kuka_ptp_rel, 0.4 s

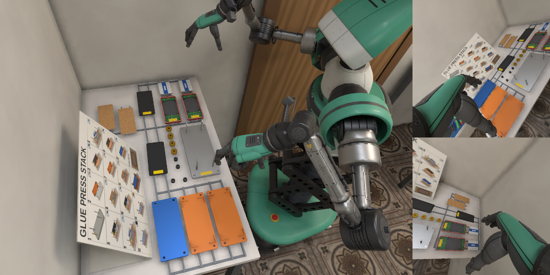R joints 89 19 -40 96 43 -115 45, 556 -81 332, 0 0 -100, 100 0 0, 96, tips 15 -12 123, 21 106 124, 4 106 125, -13 107 122, -28 104 102. L joints -5 75 56 128 85 -98 26, 384 380 293, 0 0 -100, -100 0 0, 96, tips 15 12 123, 24 -105 124, 6 -106 125, -10 -40 68, -22 -38 65. Torso joints 209. Base. Camera 458 830 948, 4 -62 -78, -99 -14 6

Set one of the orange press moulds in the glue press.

L: PTP_REL {A1 -1.50, A2 -3.48, A3 -0.74, A4 2.48, A5 -3.87, A6 0.18, A7 1.02}
L: SET_index({index_x 0.3, index_y 1.2, index_z 0.1})
L: SET_middle({middle_x 0.4, middle_y 1.0, middle_z 0.0})
L: SET_ring({ring_x -0.2, ring_y -0.8, ring_z -1.0})
L: SET_little({little_x 0.5, little_y 0.1, little_z -3.5})
